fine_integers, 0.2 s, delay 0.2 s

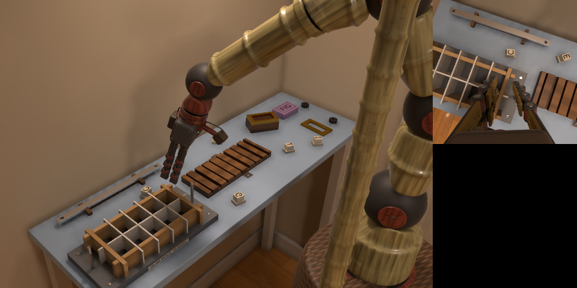R 416 349 139, 22 20 -95, 68 -73 1, 30. Camera -440 662 834, 74 -37 -56, -44 -90 2
41559,34883,13931,-27989,-11003,-4318,3028

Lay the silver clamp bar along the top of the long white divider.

47177,36724,14010,-24737,-16223,-3422,3028
